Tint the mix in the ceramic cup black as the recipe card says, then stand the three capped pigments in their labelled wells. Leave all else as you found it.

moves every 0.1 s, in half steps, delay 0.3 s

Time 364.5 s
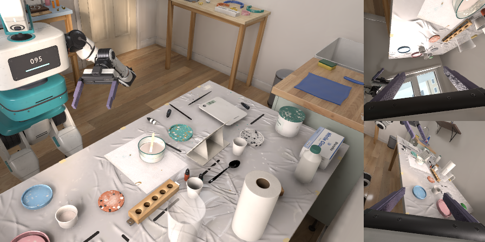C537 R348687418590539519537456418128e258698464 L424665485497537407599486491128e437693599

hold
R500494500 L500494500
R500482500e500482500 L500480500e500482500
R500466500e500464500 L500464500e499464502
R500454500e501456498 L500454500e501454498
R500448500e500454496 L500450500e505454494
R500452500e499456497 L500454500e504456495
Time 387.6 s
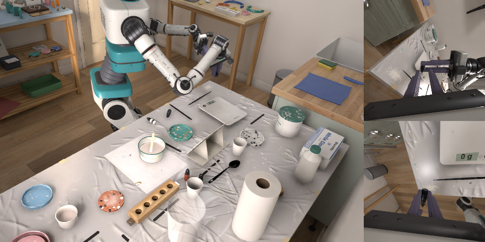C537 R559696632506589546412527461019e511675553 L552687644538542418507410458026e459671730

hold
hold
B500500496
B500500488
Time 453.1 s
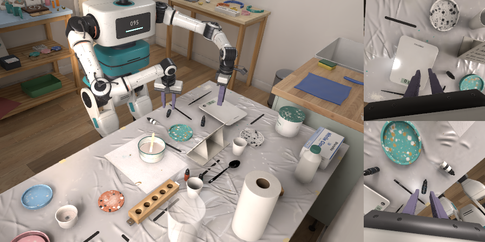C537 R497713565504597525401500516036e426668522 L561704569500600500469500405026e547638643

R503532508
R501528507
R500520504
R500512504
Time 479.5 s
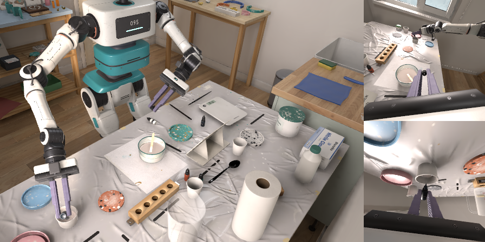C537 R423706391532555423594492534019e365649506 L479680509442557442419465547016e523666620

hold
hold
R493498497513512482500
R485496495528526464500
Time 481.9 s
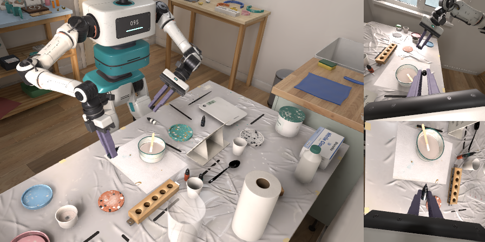C537 R451698462528596493570474433020e368643503 L479680509442557442419465547016e523666620

R546486596526496506500
R539486582522496504500
R529490562518498504500
R520494542512498503500
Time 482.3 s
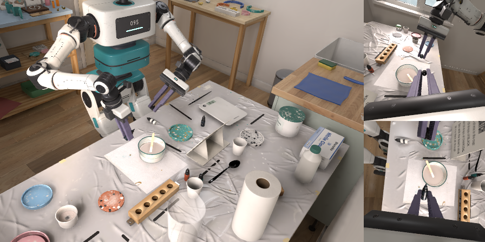C537 R462694486523596515572494430020e379645501 L479680509442557442419465547016e523666620

R510498522506498501500 L493508492
L483516483
L477520478
L478524476
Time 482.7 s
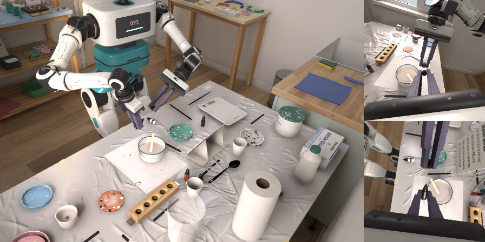C537 R468692498520594527573504432020e384646501 L479680509442557442419465547016e523666619

L479520479
L485516484500500500500
L492510490
L494504493
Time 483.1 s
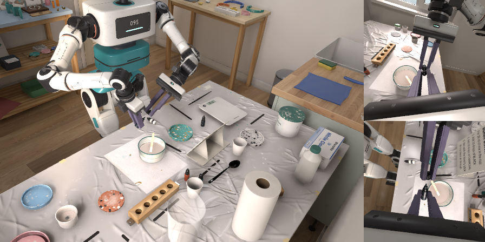C537 R468693498520594527573504432020e384646501 L474684504442557442419465547016e519667616

L496502498
hold
hold
hold
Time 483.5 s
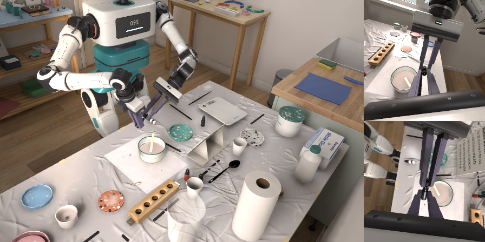C537 R468693498520594527573504432020e384646501 L473686502442557442419465547016e517667614

R500498500500500500490 L499502497500500500490
L496506494
R500500500 L494506493
L494506495
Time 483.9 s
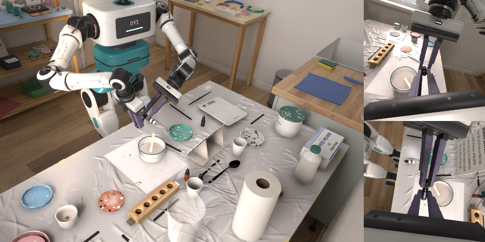C537 R468693498520594527573504432020e384646501 L472686502442557442419465547016e517667614

L495504496
hold
hold
hold
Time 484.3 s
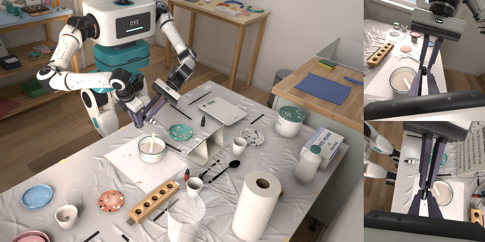C537 R468693498520594527573504432019e384646501 L471687501441556442419465548015e516667613

hold
L500500500
L502500501495504496500
L502500501474526475500
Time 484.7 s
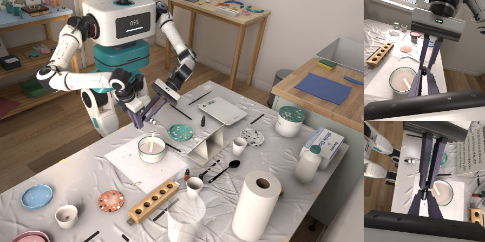C537 R468693498520594527573504432019e384646501 L471687501441556442419465548015e516667613

L500500500450548450500
L500500500440556439500
L500500500438558438500
L501500498438560438500
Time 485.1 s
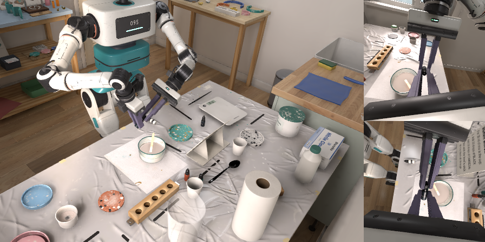C537 R468693498521594527573504432019e384646501 L472687501441556442424483562015e517666614

L499500497438558438500
L498500499438558438500
L500500500438560438500
L500500500438560438500
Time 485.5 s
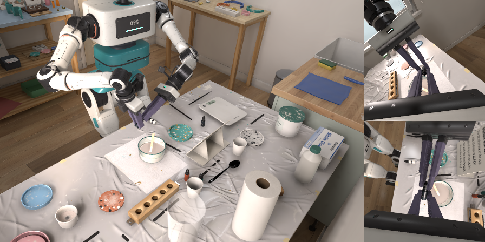C537 R468692498520594527573504432019e384646501 L472687501441557442465547581015e519665614

L500502500438558438500
L498500499437558440500
L498500499437560440500
L500500500438560438500
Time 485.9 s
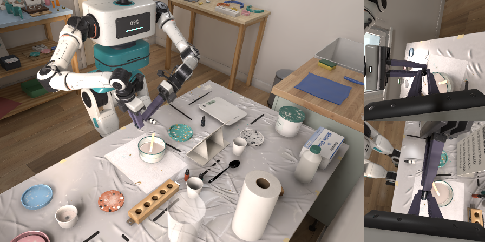C537 R468692498520594527573504432019e384646501 L472687501442557442529581550015e520663614

L500500500438560438500e499500497
L500500500438560438500
L498500499437560440500
L500500500437560440500
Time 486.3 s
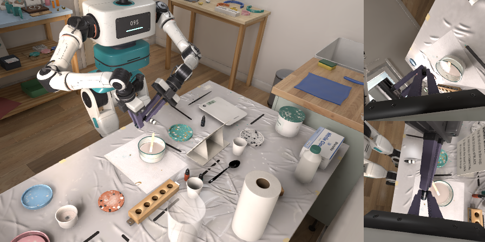C537 R468692498520594527573504432019e384646501 L471687501442557442575565489015e521663614

L500500500440560439500
L500500500440560439500
L498502499438560438500
L500502500438560438500
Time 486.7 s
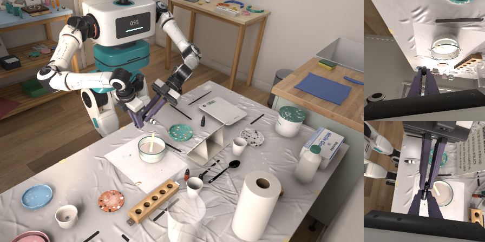C537 R468692498520594527573504432019e384646501 L471687501441556441574509434015e522662614

L500500500438560438500
L500500500438560438500
L500502500438560438500
L500500500441560437500
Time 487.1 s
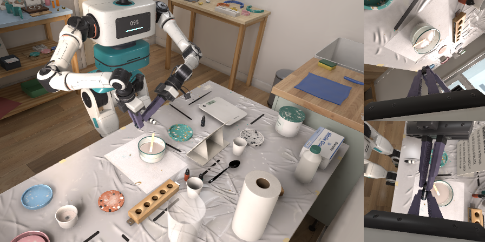C537 R468692498520594527573504432019e384646501 L471687501441556442528446420015e522661614

L500500500441560437500
L499500497438560438500
L499502497441556442514
L500500500464534463509
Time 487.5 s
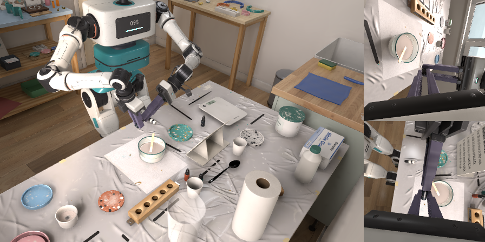C537 R468692498521594527573504432019e384646501 L471687501441557442464418456015e523660614

hold
hold
L500500500500500500500
hold
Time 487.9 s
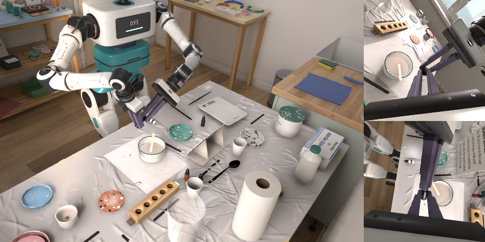C537 R468692498521594527573504432019e384646501 L471687501441556442430428501016e523660614

hold
hold
L500502500526474525500
L500502500553450553500e496508500
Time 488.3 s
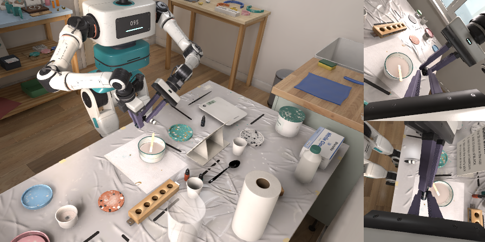C537 R468692498520594527573504432019e384646501 L471687501441556442430428501024e523660614

L500500500562442562500
L500498500562440562500
L500498500562440562500
L500500500562440562500
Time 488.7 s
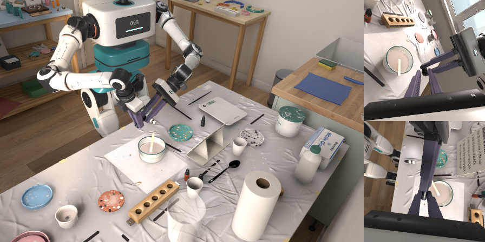C537 R468693498520594527573504432019e384647501 L471688501441556442454418466024e522661614

L500500500562440562500
L500500500560440561500
L500500500562440562500
L500500500562440562500e492508498
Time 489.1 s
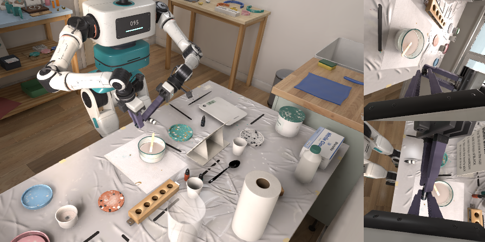C537 R468692498520594527573504432019e384647501 L471687501441556442517438423024e522661614

L500500500562442562500
L500500500562442562500
L500500500562440562500
L500500500560440561500
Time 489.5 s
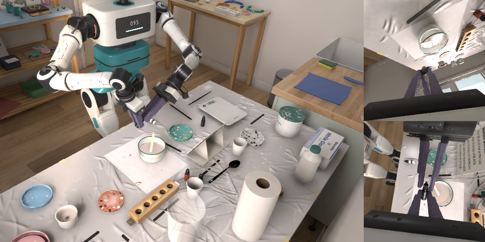C537 R468692498520594527573504432019e384646501 L471687501442557442569497428024e521662614

L500500500560440561500
L500500500562440562500
L500500500562440562500
L500500500562440562500
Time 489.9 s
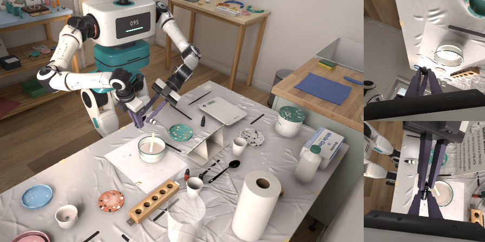C537 R468692498520594527573504432019e384646501 L471687501441556442578558477024e521663614

L500500500562442562500
L500500500562442562500
L500500500563440560500e492508498
L500500500563440560500
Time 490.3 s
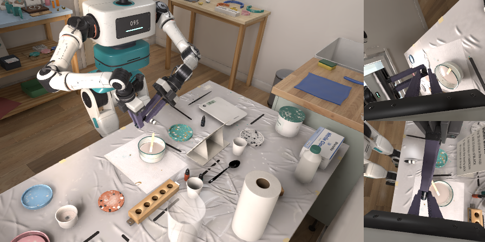C537 R468692498520594527573504432019e384646501 L471687501441556442539583541024e520663614

L500500500562440562500
L500500500562440562500
L500498500562440562500
L500500500562440562500
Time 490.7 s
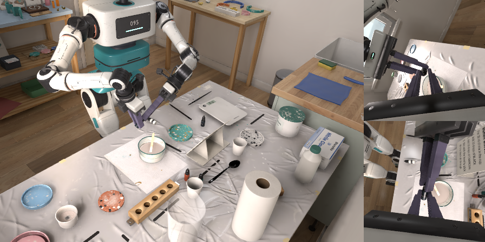C537 R468692498520594527573504432019e384647501 L471687501441557442476556579024e519665614

L499502502562440562500
L499500502557446557500
L500498500535466534500
L501500498512488512500
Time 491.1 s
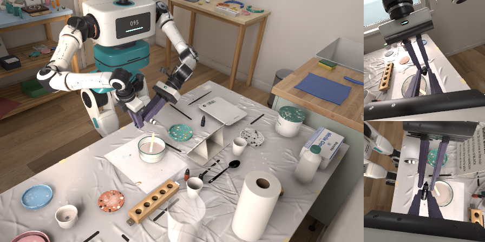C537 R468692498520594527573504432019e384647501 L472688501442557442427494568024e517666614

hold
L500500500500500500476
hold
hold
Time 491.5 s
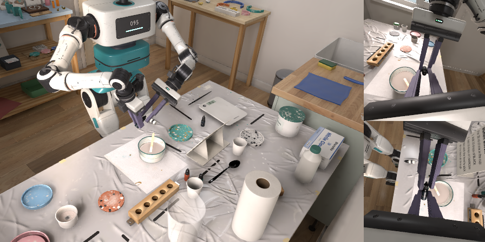C537 R468692498520594527573504432019e384647501 L472687501441556442419464547024e517667613

hold
hold
hold
hold
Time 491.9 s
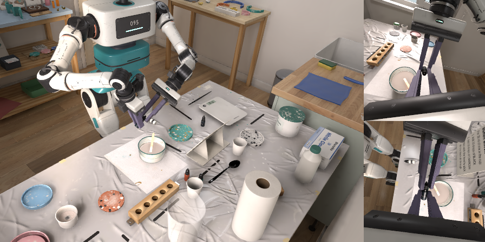C537 R468692498520594527573504432019e384647501 L471687501441556442419465547015e517667613

hold
L500500500473526472505
L500500500447552447500
L500500500440560439500
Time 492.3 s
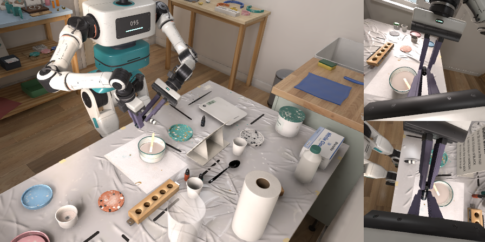C537 R468692498521594527573504432019e384647501 L471687501441556442419465547015e517667613

L500500500438558438500
L500500500438558438500
L500500500438560438500
L500500500438560438500
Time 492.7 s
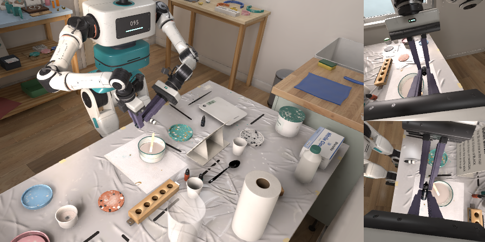C537 R468692498521594527573504432019e384647501 L471687501441557442439516578015e519665614

L500500500438560438500e500500500
L500500500438560438500
L500500500437560440500
L500500500438560438500
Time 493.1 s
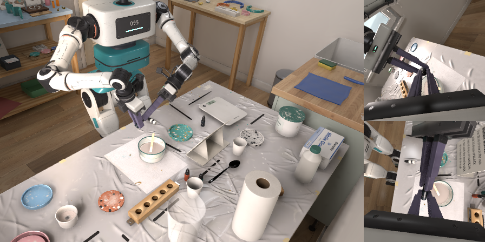C537 R468692498520594527573504432019e384647501 L471687501442557442497570571015e520664614

L500500500438560438500
L500500500438560438500
L500500500438560438500
L500500500440560439500
